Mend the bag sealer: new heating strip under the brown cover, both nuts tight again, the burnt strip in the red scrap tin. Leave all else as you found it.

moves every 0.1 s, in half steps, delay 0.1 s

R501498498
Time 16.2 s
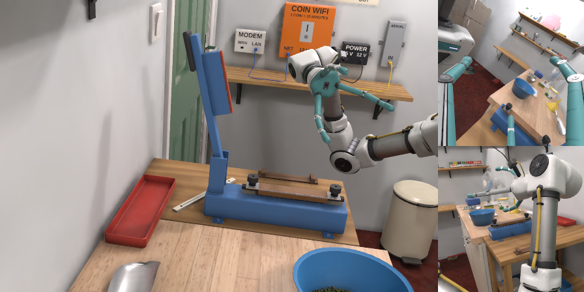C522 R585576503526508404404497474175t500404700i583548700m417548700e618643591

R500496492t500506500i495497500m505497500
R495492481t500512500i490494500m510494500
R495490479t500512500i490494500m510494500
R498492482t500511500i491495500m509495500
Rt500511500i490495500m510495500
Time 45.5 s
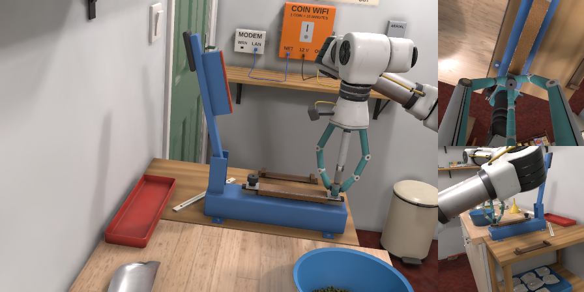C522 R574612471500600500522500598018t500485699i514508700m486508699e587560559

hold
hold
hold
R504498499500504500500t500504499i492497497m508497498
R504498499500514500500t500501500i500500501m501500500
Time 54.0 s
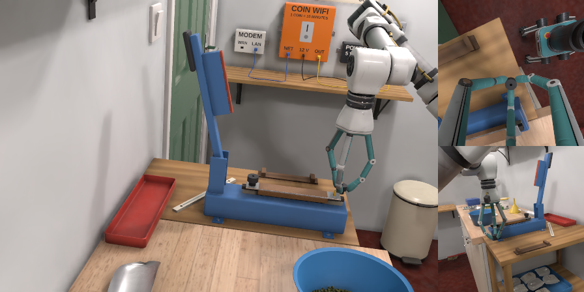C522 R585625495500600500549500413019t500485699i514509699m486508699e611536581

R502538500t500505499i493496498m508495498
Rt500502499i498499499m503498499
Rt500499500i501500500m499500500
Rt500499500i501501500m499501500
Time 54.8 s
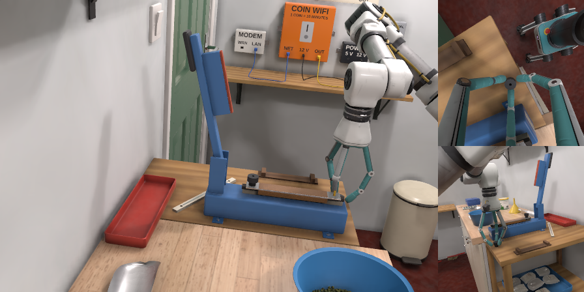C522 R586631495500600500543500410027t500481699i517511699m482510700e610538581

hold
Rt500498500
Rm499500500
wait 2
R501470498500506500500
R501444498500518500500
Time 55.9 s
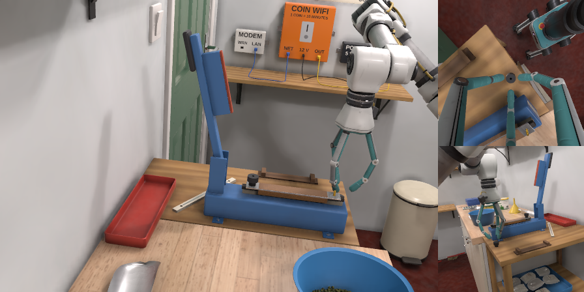C522 R585619495500600500513500401034t500477699i520512699m480511700e617528579

R481436490500636498500e517474486
R464446486500638498500e500488482
R439458477500638498500e478498468
R419470468502638500500e469494448
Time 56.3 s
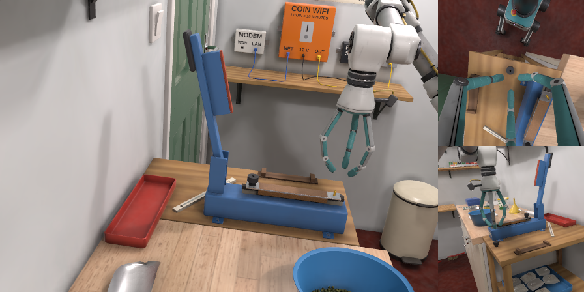C522 R582609494500600499442500419034t500477699i520512699m480511700e619524576

R396480460502638500500e467486428
R383488457500638500500e455498422
R377490455500638502500e453502414
R373492456500638502500e456502406
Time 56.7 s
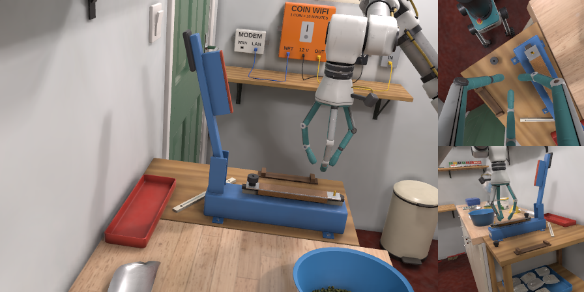C522 R568606489501600500404501473034t500477699i520512699m480511700e614523567

R370492454500638502500e457504395
R372492454500638502500e449518395
R374496453500636502500e447530393
R379502458500630502500e448536393
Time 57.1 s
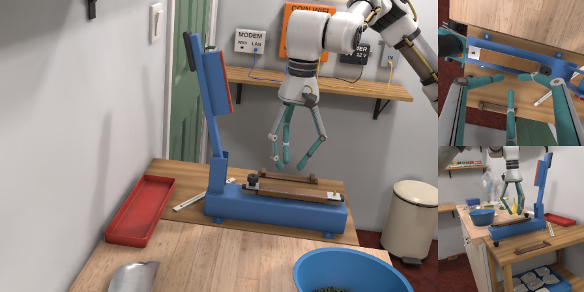C522 R547605482501600500412501548034t500477699i520512699m480511700e607524550

R410516467503596503500e466530415
R448530477501560504500
R479538488
R493536497
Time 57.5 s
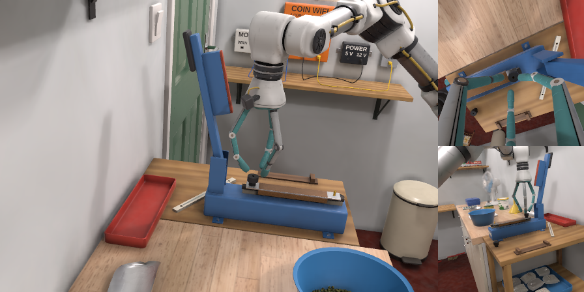C522 R531607476501600500454500589034t500477699i520512699m480511700e600528536

R500524498
hold
hold
R502500500
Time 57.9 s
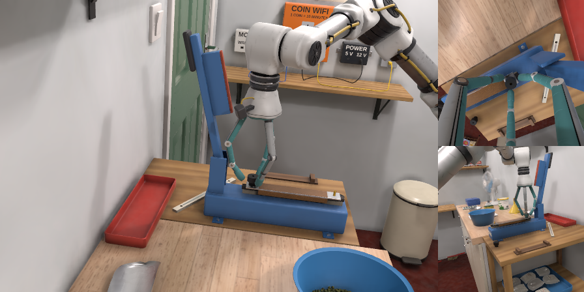C522 R529612476500600500458500591034t500477699i520512699m480511700e599530536

hold
hold
hold
Rt500501501i498498500m503499500
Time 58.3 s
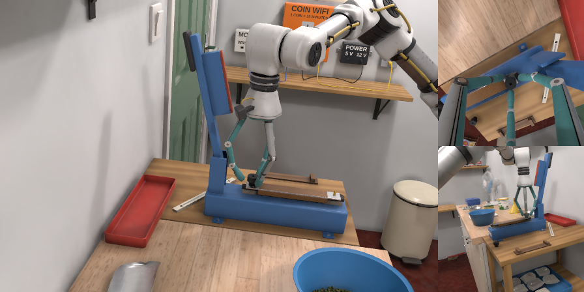C522 R529613476500600500458500591034t500477699i520512699m480511700e599530536

R501498496502498500500t500507501i493496500m505498500
R501498496502496500500t500510500i496497500
R501498496500488500500t500506500i496497500m504497500
R501498498500454500500t500500499i496498500m504497500e488516509
R502498500500414500500t500505498i494497498m505497498
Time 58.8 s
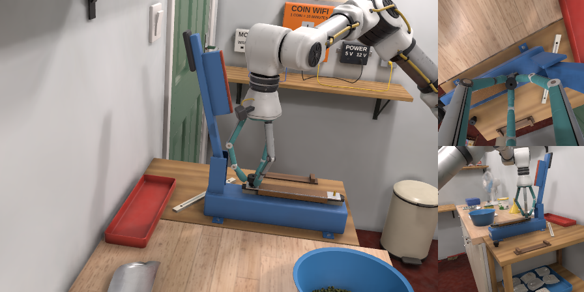C522 R529613476500600500456500590022t500484700i516509700m484509700e599530536

R501498498500380500500t500514495i487493494m514493494e473538527
R501498498500362500500t500521492i479487490m522489490
R502498500500356500500t500521493i479486490m524488490e471544525
R502496500500354500500i479486491m524488490
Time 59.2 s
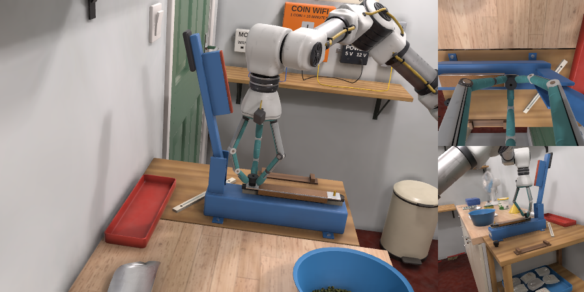C522 R530613476500600500410500544018t500485698i512508699m485508699e595536541

R500496500500352500500e476544522
R500496500500352500500t500519494m524487490
R500496500500352500500e476542514
R500498498500352500500
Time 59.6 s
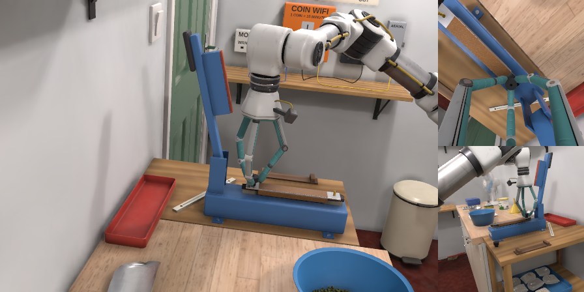C522 R530613476500600500407500464018t500485699i513507699m486508699e591543545

R500498498500352500500e480544511
R500498498500352500500
R500496498500350500500e483538508
R499496496500350500500
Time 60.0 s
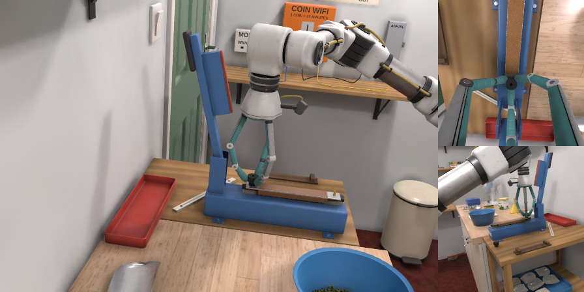C522 R530613476500600500454500411018t500485699i514507699m487508699e589548546

R501496496500352500500e484536500
R501498496500352500500t500519493i477487490m522486490
R501498496500352500500e485536499
R501498496500350500500
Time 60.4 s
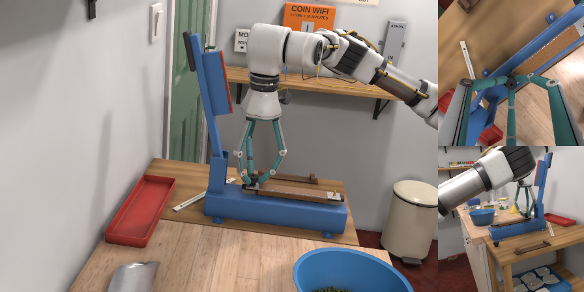C522 R529613476500600500534500406018t500486699i514507699m487509699e586554547

R503496495500350500500e489528498
R503498495500352500500
R503496495500352500500e491526498
R503498495500360500500e497506497
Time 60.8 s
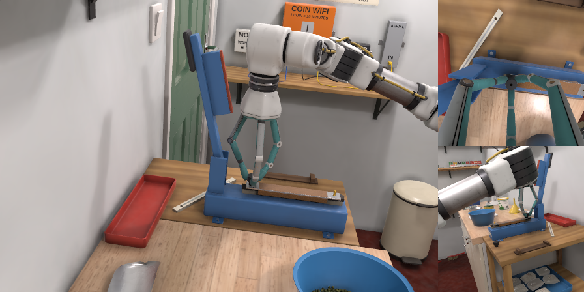C522 R529613476500600500592500461017t500486699i513507699m486508699e585558547

R503498497500396500500e501492498
hold
R503498497
R503498497500492500500
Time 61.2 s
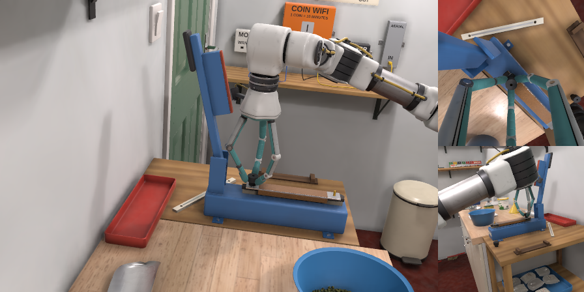C522 R529613476500600500597500523017t500486699i513507699m486508699e585558547

Rm522485490
hold
hold
R503496497500504500500t500509497i488494496m511492496
R503496497500514500500t500501500i500500501m501500500
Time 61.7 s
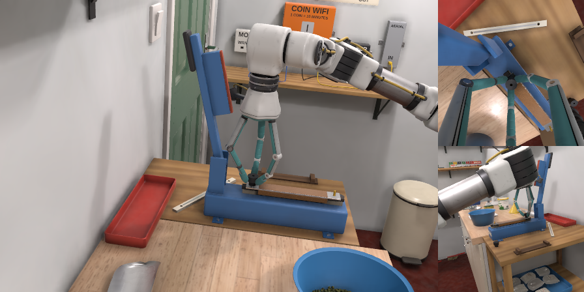C522 R529613476500600500596500527018t500486699i513507699m486508699e585558547

R503498497500552500500t500499500i501500500m499501500
R503498497500594500500t500499500i501501500m499501500e506484499
R501498498500624500500t500499499i501501499m498501499
R501498498500640500500t500498500i501502500m497501500e509474496
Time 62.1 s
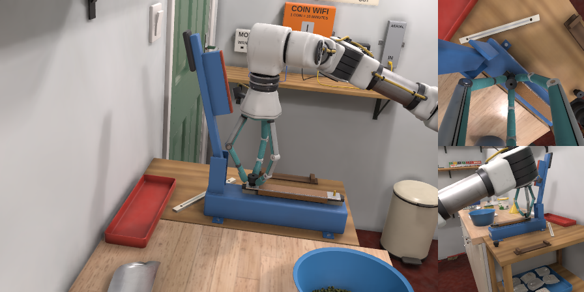C522 R529612476500600500600500504022t500483699i517507700m485510699e585557547

R501498498500644500500i501501500
R502498500500646500500t500499500i501501500m499500500e513466493
R502498500500646500500t500499500
R502498500502646500500
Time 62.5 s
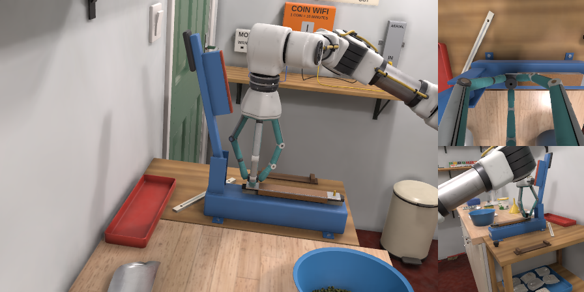C522 R530612476500600500567500426026t500481699i517509699m483510699e588551547

R501498498500646500500t500499500i500501500e513466487
R501498498500646500500t500499500
R501496498500648500500e517462484
R501498498500648500500i501500500
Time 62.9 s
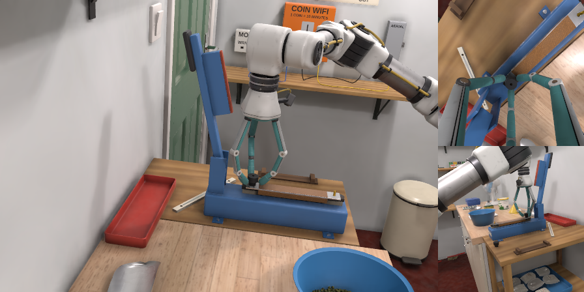C522 R529612476500600500502500400027t500480699i517510699m483510699e590546546

R501498498500648500500e517462477
R501498496500646500500
R501498498500646500500e521462475
R501498498500646500500
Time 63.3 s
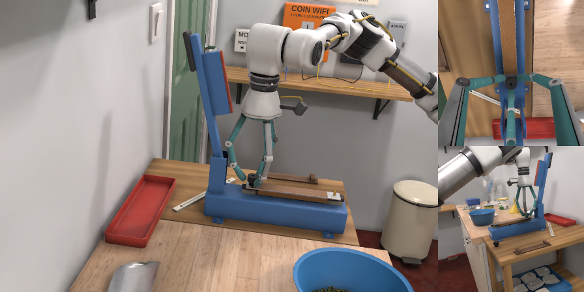C522 R529612476500600500422500438028t500480699i518510699m483510699e594538542

R501498498500646500500e522464470
R501498498502646500500
R501498498502646500500e524466462
R501498498500646500500t500502500i497499500m501499500
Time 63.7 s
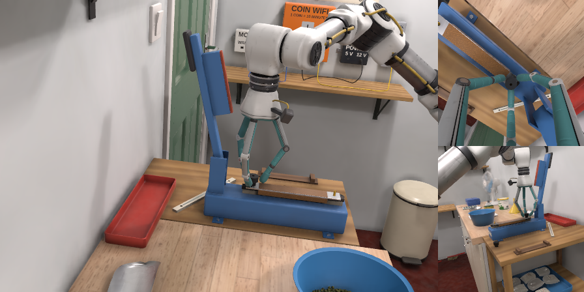C522 R529613476500600500400500504028t500480699i518510699m483510699e597533539

R501496498500646502500t500504500i496498500m503498500e510486483
R501496498500640502500t500504500i496498500e499500494
R502498500500604500500t500504500i496498500m503498500e491510506
R502498500500556500500t500502500i497498499
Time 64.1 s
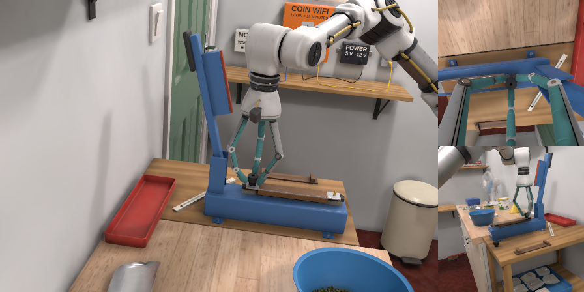C522 R529612476500600500434500575022t500483699i515509700m485510699e600529535

R501498498500484500500t500506498i492496497m507495498
R501500498500422500500t500509496i488494495m511493495
R501498498500380500500t500507497i490495496m508495496
R501498498500360500500t500506498i492494497m509497497e470548532
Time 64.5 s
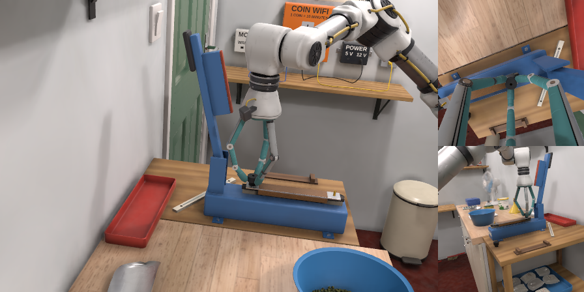C522 R529612476500600500440500580019t500484699i513509699m485508699e598532537

R501498498500354500500
R501498498500352500500i493493497e474546522
R501498498500352500500
R501496498500352500500e477544518
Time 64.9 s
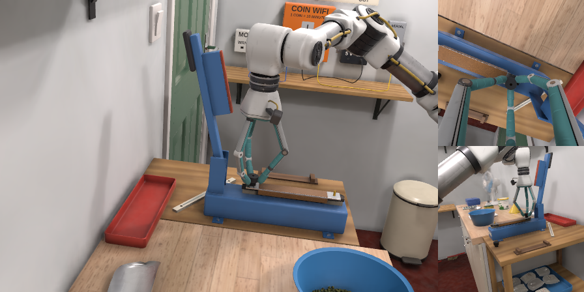C522 R530612476500600500401500514020t500484699i513508699m485508699e593539542

R501498498500352500500m510498497
R501498498500352500500e483530506
R501498498500352500500
R501498498500352500500e485530506
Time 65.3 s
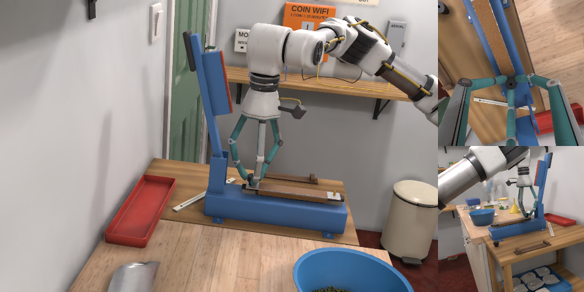C522 R529612476500600500422500437019t500484699i514508699m485508699e590545545

R501498498500352500500
R501498498500352500500e482538504
R501498498500352500500
R501496498500350500500e486532501
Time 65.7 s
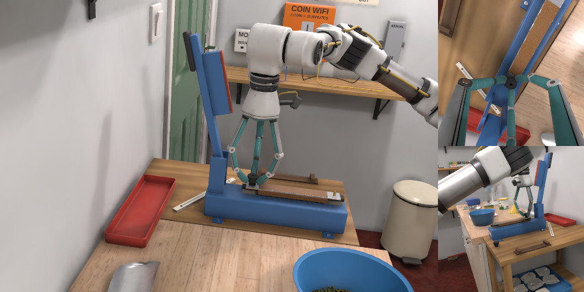C522 R529612476500600500493500400020t500484699i514508699m486509698e588550547

R501498498500350500500
R501498498500352500500
R501498498500352500500e487532499
R503496497500352500500
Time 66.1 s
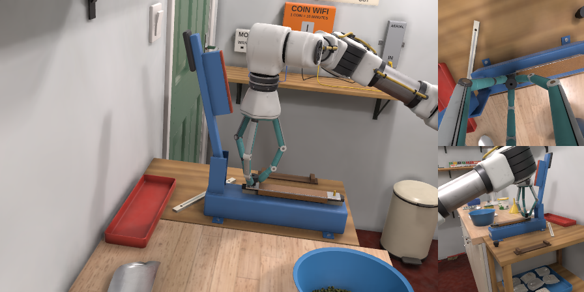C522 R529612476500600500576500435020t500484699i514508699m486509698e585557547

R501498498500352500500
R503498497500358500500e489530496
R501498498500396500500
hold
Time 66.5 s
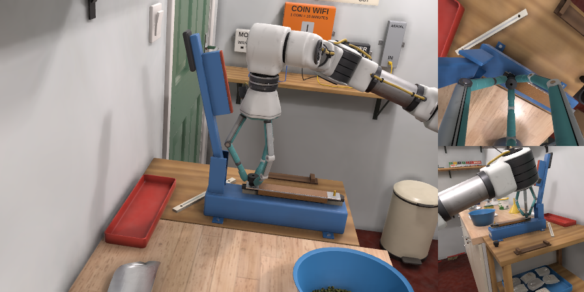C522 R529612476501600500600499501020t500484699i514508699m486509699e584560547

hold
hold
hold
hold
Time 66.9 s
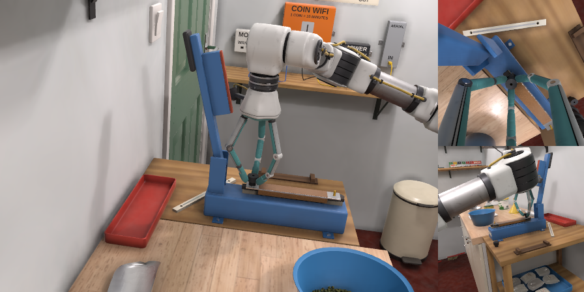C522 R529612476501600500597499526020t500484699i514508699m486509699e584561547

R501498498500502502500t500503499i496497498m504499499e502492500
R501498498500512502500t500499500i499500500m500500501e506480499
R501496498500550500500i501500500m499500500e512468499
R502498500500592500500t500498500i501501500m499501500e512466497
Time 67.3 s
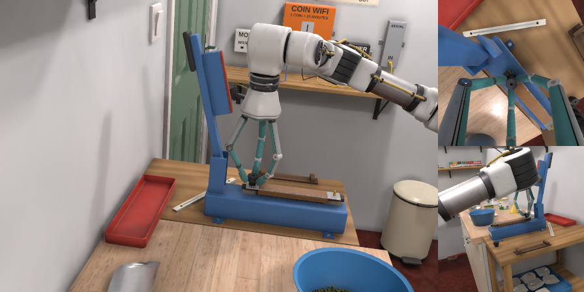C522 R529612476500600500597500522022t500483699i515509699m485509699e584560547

R502498500500624500500i501501500m499501499
R504498499500640500500t500499500e511468495
R501498498500644500500
R501496498500646500500i501501500
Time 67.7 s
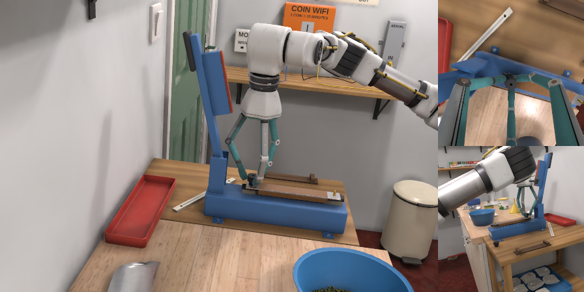C522 R529612476500600500586500449025t500482699i516509699m484510698e587553547

R501498498500646500500t500499500e512468491
R501500498500646500500m499500501
R501498498500646500500t500499500i501500500
R503498497500646500500t500499501i501500500m499500501
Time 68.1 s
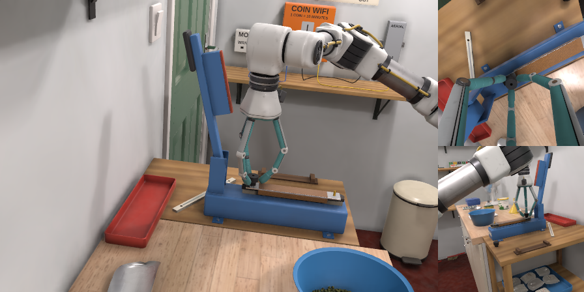C522 R529612476500600500532500405026t500481699i517510699m483511699e589549546

R501498498502648500500
R501498498502648500500e515472484
R501496496500646500500t500499500
R501498498500646500500e520462479
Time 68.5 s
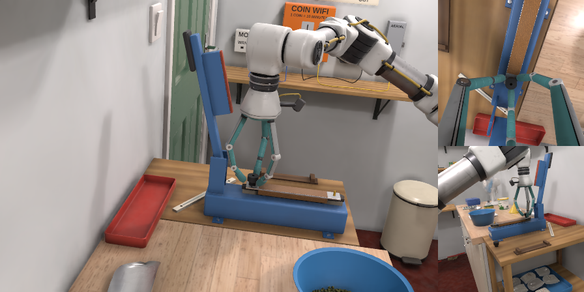C522 R529612476500600500444500417028t500480700i518510699m482511699e591543544

R501498498500646500500
R501498498500648500500e520462473
R501498498500646500500
R501498498500646500500e523462468
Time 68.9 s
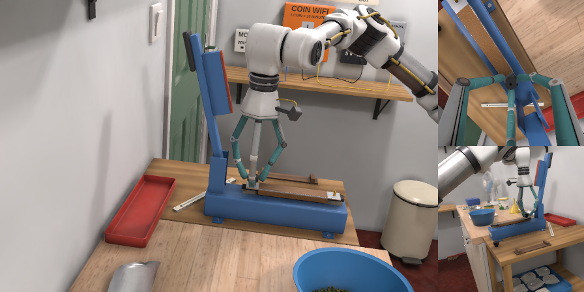C522 R529612476500600500401500484029t500479700i518510699m482511699e595536541

R501498498500646500500
R501496498502646500500t500503500i498499500m502498500
R502496500502646501500t500505500i496498500m504497500e513482476
R502498500502640501500t500505500i496498500m504497500e502498491
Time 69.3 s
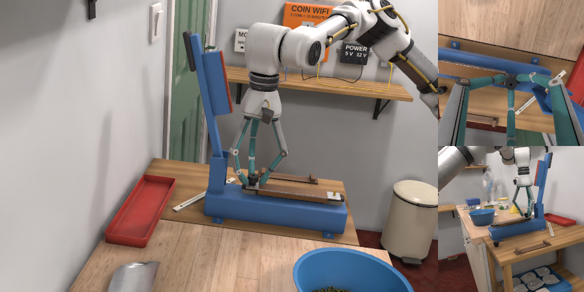C522 R529612476501600500415500552026t500481700i517509699m483510699e598531537

R501498498500604502500t500505500i496498500m504498500
R502498500500556500500t500503499i497499499m504498499
R501498498500484500500t500506497i490497496m508494496
R501498498500422500500t500510496i485494494m513491494
